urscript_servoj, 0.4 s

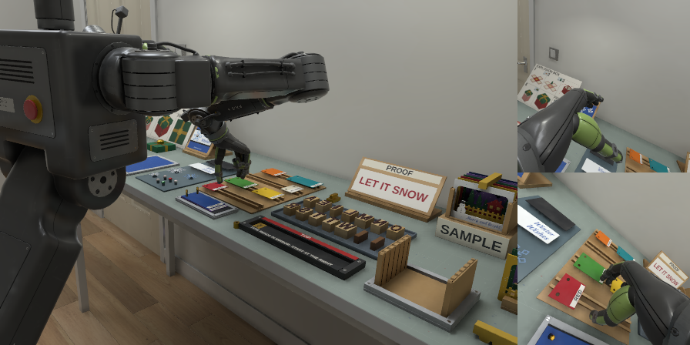R joints 93 31 -113 121 -135 84 -66, 445 -104 879, 1 0 -100, 96 -26 1, 61, tips 15 8 125, 24 85 126, 7 85 126, -10 40 66, -21 40 59. L joints 42 29 -8 135 34 -88 79, 495 151 1175, 51 -69 -51, -86 -43 -26, 96, tips 15 12 123, 21 -106 124, 4 -106 125, -13 -107 122, -28 -104 102. Torso joints 411. Base. Camera -461 -714 1229, 83 48 -30, 51 -86 4
servoj([1.6150, 0.5370, -1.9641, 2.1076, -2.3599, 1.4726, -1.1444]) # right
rq_move(92) # right
set_thumb([0.015, 0.008, 0.125]) # right
set_index([0.024, 0.085, 0.126]) # right
set_middle([0.007, 0.085, 0.126]) # right
set_ring([-0.010, 0.040, 0.066]) # right
set_little([-0.021, 0.040, 0.059]) # right
servoj([0.7345, 0.4992, -0.1416, 2.3481, 0.5985, -1.5365, 1.3747]) # left
rq_move(0) # left
set_thumb([0.015, 0.012, 0.123]) # left
set_index([0.021, -0.106, 0.124]) # left
set_middle([0.004, -0.106, 0.125]) # left
set_ring([-0.013, -0.107, 0.122]) # left
set_little([-0.028, -0.104, 0.102]) # left
set_torso([0.411])
set_base([0.000, 0.000, 0.0000])

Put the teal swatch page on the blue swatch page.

servoj([1.6285, 0.6169, -1.9658, 1.8327, -2.3223, 1.2342, -1.4103]) # right
set_middle([0.006, 0.084, 0.126]) # right
set_ring([-0.010, 0.040, 0.065]) # right
set_little([-0.021, 0.039, 0.059]) # right
servoj([0.7348, 0.4994, -0.1415, 2.3489, 0.5986, -1.5374, 1.3751]) # left
